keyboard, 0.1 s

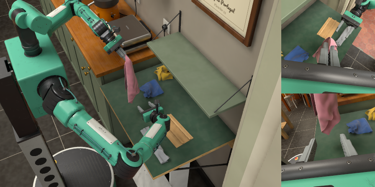R -45 1313 1153, -44 31 84, 89 1 46, 56. L -136 1109 1324, 62 66 -43, -58 1 -82, 2. Base. Camera 1504, -4 72 69, 100 5 0

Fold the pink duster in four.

L> d2 r5 i2 e2 j2 x2
